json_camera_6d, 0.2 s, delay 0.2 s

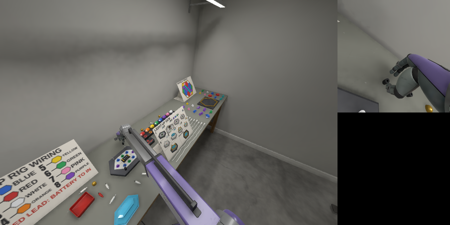R -422 252 1014, -1 82 57, -76 -37 53, 29, tips 15 26 122, 23 69 123, 6 69 123, -9 31 78, -18 32 70. Base. Camera 1703, 0 -82 -57
{"arm": {"position": [-0.422, 0.252, 1.014], "rotation": [-0.646, 0.433, -0.628, -0.763, -0.375, 0.527], "gripper": 0.029, "thumb": [0.015, 0.026, 0.122], "index": [0.023, 0.069, 0.123], "middle": [0.006, 0.069, 0.123], "ring": [-0.009, 0.031, 0.078], "little": [-0.018, 0.032, 0.070]}, "base": [0.000, 0.000, 0.000]}

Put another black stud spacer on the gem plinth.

{"arm": {"position": [-0.423, 0.269, 1.027], "rotation": [-0.646, 0.433, -0.629, -0.763, -0.374, 0.527], "gripper": 0.028, "thumb": [0.015, 0.025, 0.122], "index": [0.023, 0.069, 0.124], "middle": [0.006, 0.070, 0.123], "ring": [-0.009, 0.031, 0.078], "little": [-0.018, 0.033, 0.071]}, "base": [0.000, 0.000, 0.000]}
